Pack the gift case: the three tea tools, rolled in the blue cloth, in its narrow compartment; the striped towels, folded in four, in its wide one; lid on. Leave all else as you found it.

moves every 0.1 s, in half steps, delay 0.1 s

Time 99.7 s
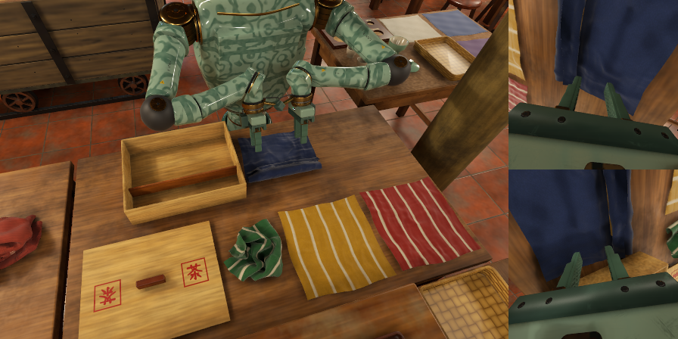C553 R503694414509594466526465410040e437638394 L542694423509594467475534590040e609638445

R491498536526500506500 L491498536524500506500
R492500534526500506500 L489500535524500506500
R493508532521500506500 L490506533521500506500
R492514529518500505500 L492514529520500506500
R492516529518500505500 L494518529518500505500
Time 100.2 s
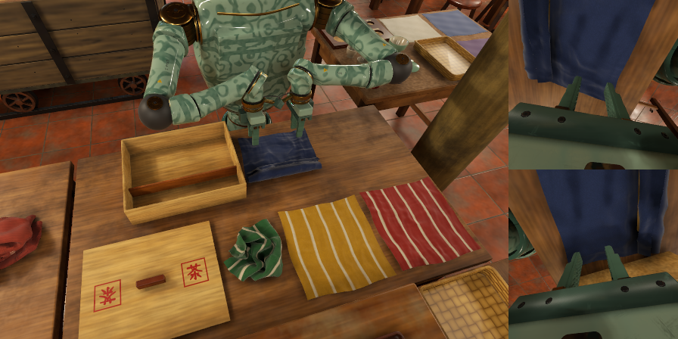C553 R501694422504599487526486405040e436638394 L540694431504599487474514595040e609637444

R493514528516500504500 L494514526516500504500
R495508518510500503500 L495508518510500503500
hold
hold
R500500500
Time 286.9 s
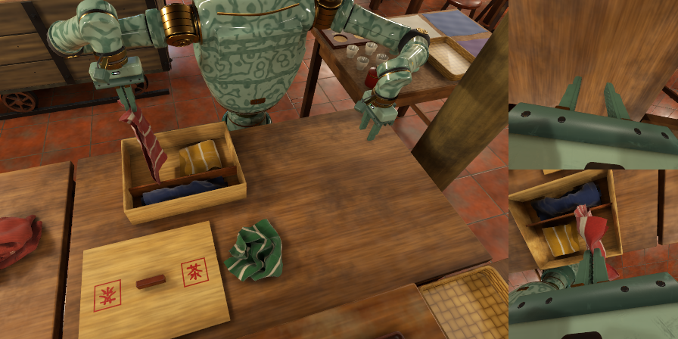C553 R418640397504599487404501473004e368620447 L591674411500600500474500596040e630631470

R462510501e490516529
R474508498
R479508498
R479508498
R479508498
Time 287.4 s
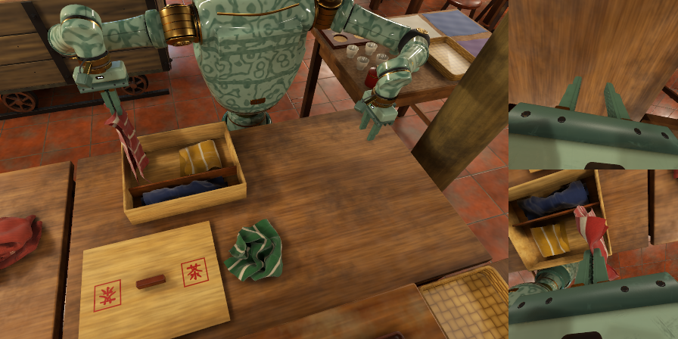C553 R409643397504599487404500473004e367625453 L591674411500600500474500596040e630631470

R480508499e497502514
R480508499e496502516
R480506499e497504514
R487504498
R496500500
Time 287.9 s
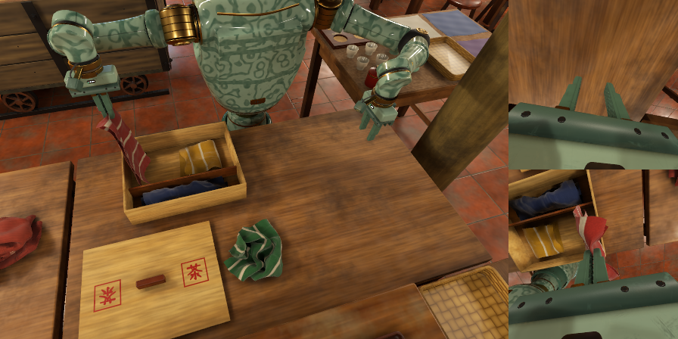C553 R403645396504599487404500473004e366626457 L591674411500600500474500596040e630631470

hold
hold
hold
hold
hold
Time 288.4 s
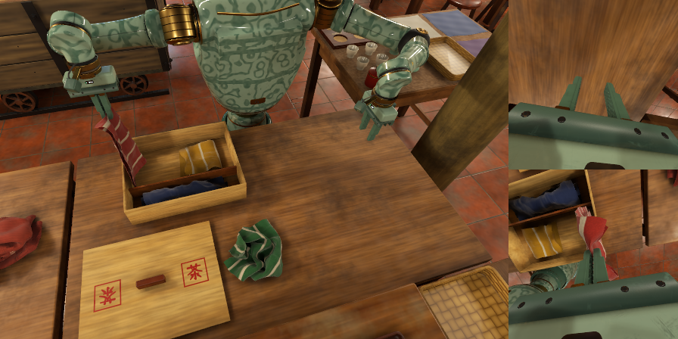C553 R402645396504599487404500473004e366626457 L591674411500600500474500596040e630631470

hold
hold
hold
hold
hold
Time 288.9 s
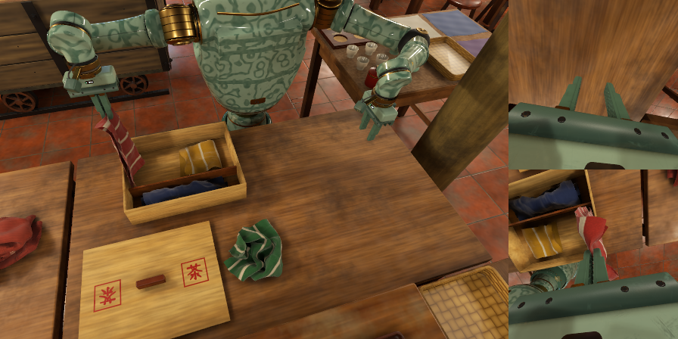C553 R402645396504599487404500473004e366626457 L591674411500600500474500596040e630631470

hold
hold
hold
hold
hold
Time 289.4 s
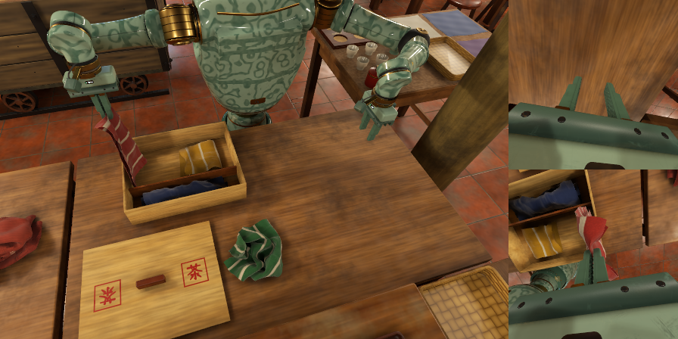C553 R402645396504599487404500473004e366626457 L591674411500600500474500596040e630631470

hold
hold
hold
R506506501
R514512503498502499500
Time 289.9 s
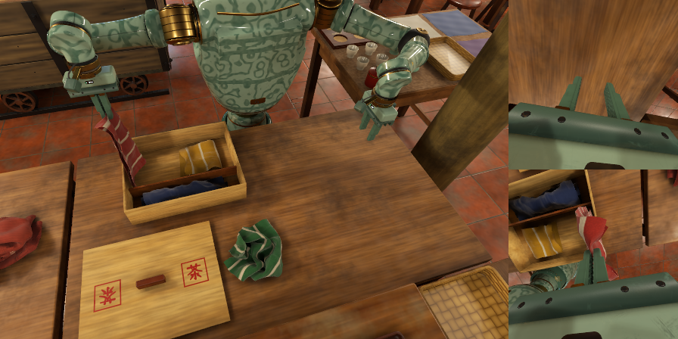C553 R402645396504599487404500473004e366626457 L591674411500600500474500596040e630631470

R516514504
R516514504e498492504
R518510505e498490504
R520506506502500501500e500496496
R521504506
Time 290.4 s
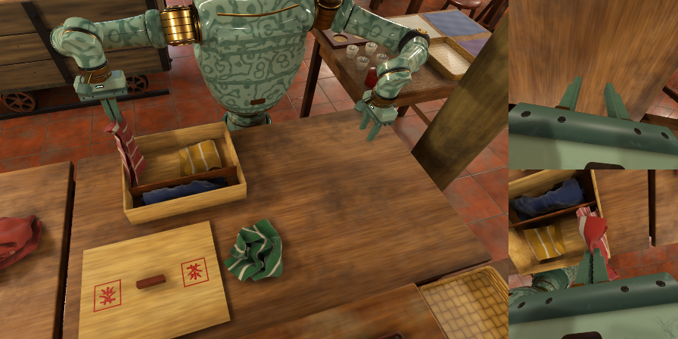C553 R407649397504599486404500474004e366625458 L591674411500600500474500596040e630631470

R522504509
R523506507502500501500
R521506506
R520504506503500499500
R520504506
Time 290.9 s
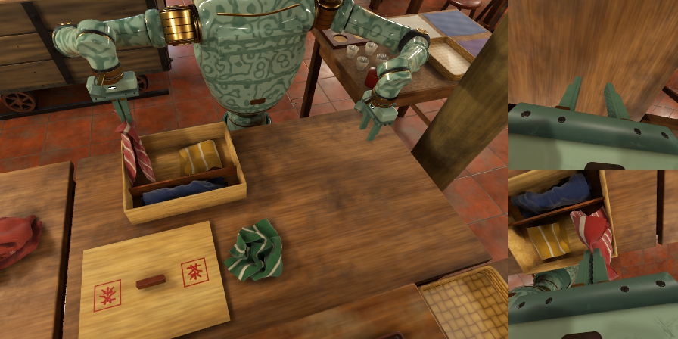C553 R412651399503599488403500474004e366624455 L591674411500600500474500596040e630631470

R520504506
R521504506502500501500
R520504506
R520504506
R517506506
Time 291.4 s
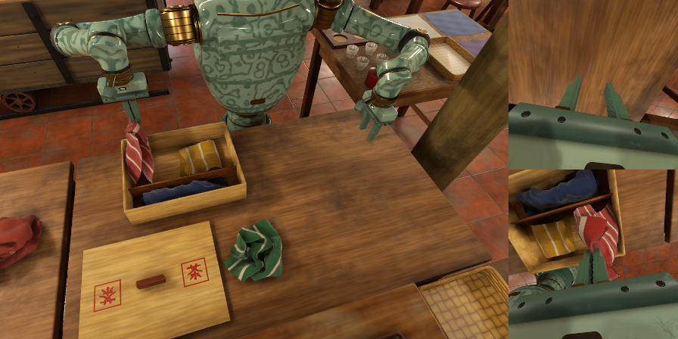C553 R418652400503599489403500474004e366622452 L591674411500600500474500596040e630631470

R515508505502500501500
R513510505
R513510505
R515508505503500499500
R513508505
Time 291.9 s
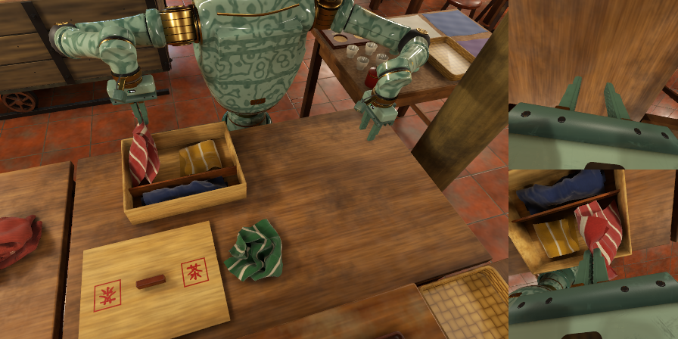C553 R423655401503600491403500474004e367621450 L591674411500600500474500596040e630631470

R508506502
hold
hold
hold
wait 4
Re498488504 Le498500499
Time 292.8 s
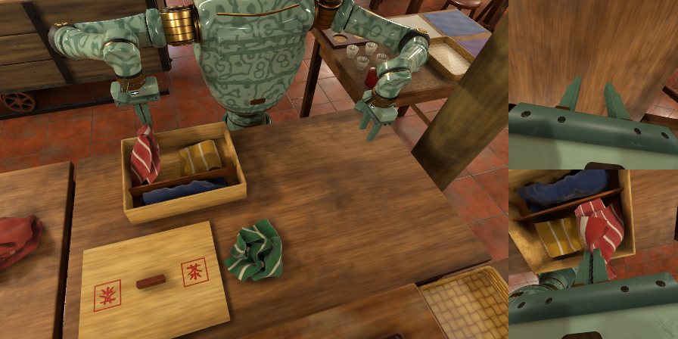C553 R424656402503600492403501474004e367621449 L591674411500600500474500596040e630631470

hold
Re498486504 Le500500500
R500498500
Re500486504 Le500500500
hold
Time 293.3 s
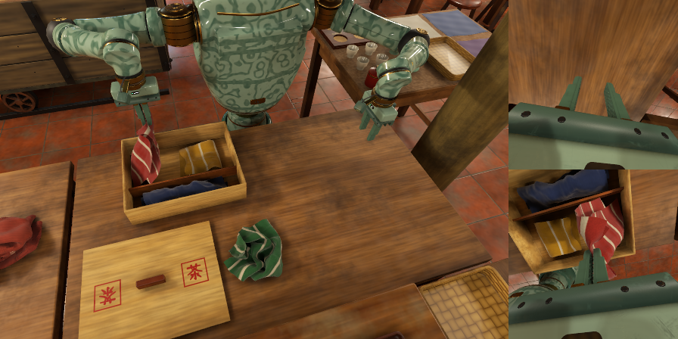C553 R424656402503600492403501474004e367618450 L591674411500600500474500596040e630631470

Re500486504 Le500500500
Re498484508
Re502480505
hold
Re502478505
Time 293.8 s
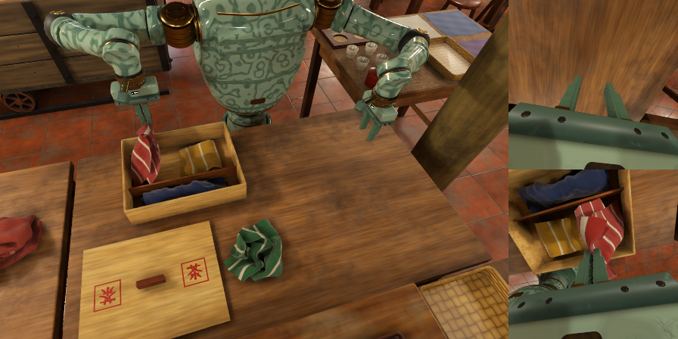C553 R424656402503600492403501474004e367613451 L591674411500600500474500596040e630631470

Re500474509
Re503470508
Re504464509
Re506458510
R499498502e507454513
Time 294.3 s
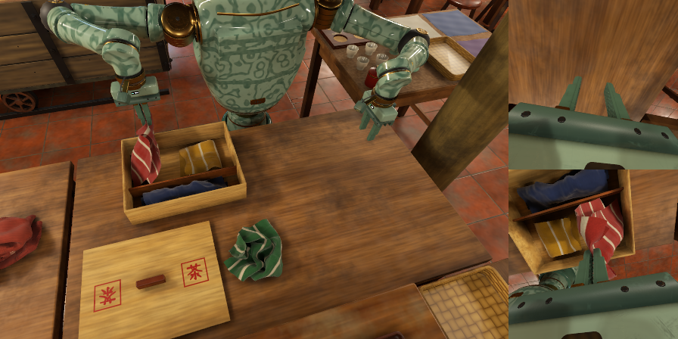C553 R424656402503600492403501474004e367606453 L591674411500600500474500596040e630631470

R499498502497500501500e511448514
R500498500e515440514
R496490498500500500500e513450514
R487480498503500499500e511472510
R483474498504500500500e507482508
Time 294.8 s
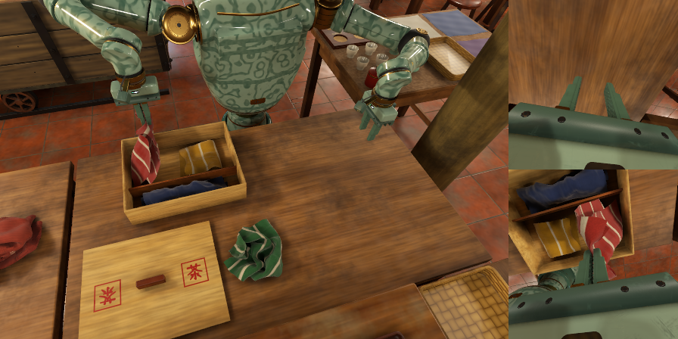C553 R424655402502600492403500474004e371592456 L591674411500600500474500596040e630631470

R481472497505500503500
R481474497
R483474498504498502500
R483476498506498501500
R482482495508500502500
